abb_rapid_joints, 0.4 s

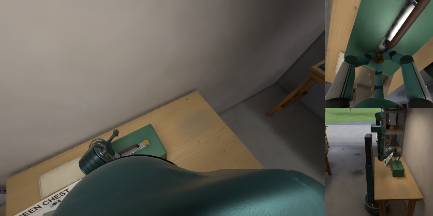R joints -29 -7 134 -16 -90 -160, 346 112 185, 0 0 -100, -100 -6 0, 19, tips 0 -17 152, 17 10 151, -15 8 152. Torso joints 845. Base. Head -26 57. Camera 93 -30 876, 49 -23 -84, -43 -90 0
MoveAbsJ [-28.7,-7.1,134.1,-15.8,-89.6,-160.0], vmax, fine, tool0;
g_MoveTo 19.1;
Set_thumb [0.0,-17.4,152.0];
Set_index [16.7,9.6,151.5];
Set_middle [-14.6,8.4,152.2];
Set_torso [844.6];
Set_base [0.0,0.0,0.0];
Set_head [-25.6,57.4];

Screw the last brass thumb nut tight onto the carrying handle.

MoveAbsJ [-30.5,-7.4,131.4,-20.7,-89.1,-152.7], vmax, fine, tool0;
g_MoveTo 4.0;
Set_thumb [0.0,-1.2,143.9];
Set_index [-1.6,-1.6,141.1];
Set_middle [6.5,-3.6,139.1];
Set_base [-0.1,0.0,0.0];
